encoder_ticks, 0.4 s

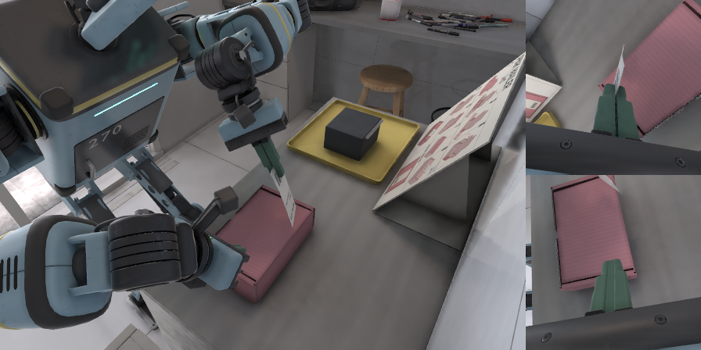R joints 121 39 -73 80 -64 78 -51, 606 -137 911, -2 64 -76, 100 2 -1, 0. L joints 145 18 -93 100 79 -86 -156, 570 26 948, 50 0 -87, -74 -53 -42, 0. Torso joints 277. Base. Camera 851 -364 1372, -47 58 -67, 80 60 -4
3423,2493,1220,2959,1314,2939,1470,0,3694,2252,989,3185,2950,1075,279,0,277,0,0,2048

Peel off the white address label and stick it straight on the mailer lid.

3422,2492,1219,2958,1314,2939,1470,0,3716,2139,919,3181,2844,1113,124,0,277,0,0,2048
